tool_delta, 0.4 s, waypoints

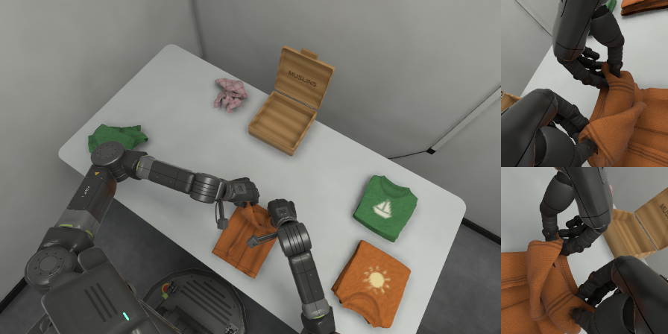R 68 964 247, 1 100 1, -18 -1 98, 1, tips 17 42 123, 23 58 126, 4 58 126, -13 53 122, -28 54 109. L -23 965 298, 0 100 0, -96 0 -29, 0, tips 17 -44 122, 21 -59 125, 4 -56 125, -12 -52 122, -27 -55 109. Base. Camera 1072, -1 91 41, 100 1 0

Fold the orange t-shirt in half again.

R530467515500500500499t502527486i497483493m501491496r500500500l500500500 L531533516500500500500t503477488i499518493m500507497r500500500l500500500 B500500500
